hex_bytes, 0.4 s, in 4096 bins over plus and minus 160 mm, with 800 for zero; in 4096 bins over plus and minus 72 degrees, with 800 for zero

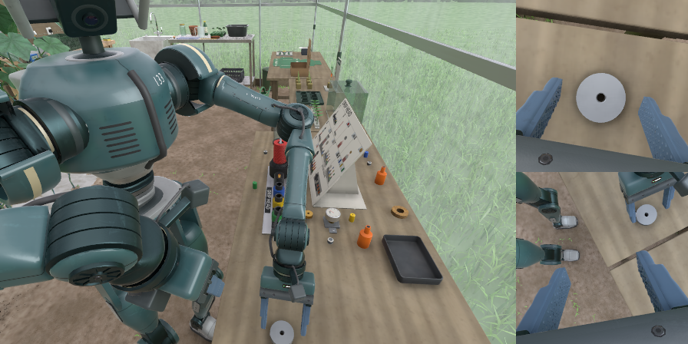R -97 345 230, 15 90 40, 94 -1 -35, 66. L 50 604 292, -8 90 -42, -98 0 17, 76. Base. Camera 648, -1 56 83, 100 1 0

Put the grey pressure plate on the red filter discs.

80080080080080080067679180A90B80080080064D800800800
